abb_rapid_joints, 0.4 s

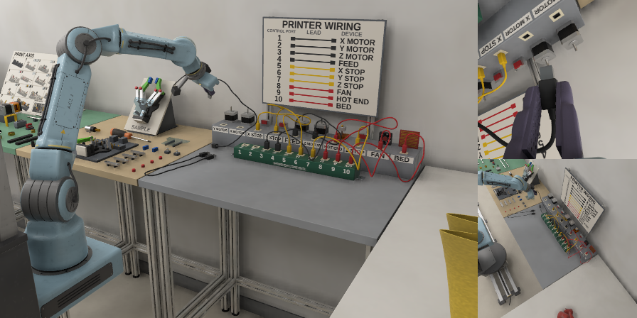R joints -24 27 -46 84 31 47 -29, 694 -54 1080, 67 0 -75, 24 94 22, 15. Torso joints 399. Base. Camera -639 -989 1419, 80 49 -34, 52 -86 -1
MoveAbsJ [-24.0,27.2,-45.7,83.8,31.2,46.8,-29.1], vmax, fine, tool0;
g_MoveTo 14.5;
Set_torso [398.9];
Set_base [0.0,0.0,0.0];

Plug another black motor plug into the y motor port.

MoveAbsJ [-16.4,39.8,-38.9,67.3,30.7,49.5,-42.9], vmax, fine, tool0;
g_MoveTo 0.0;
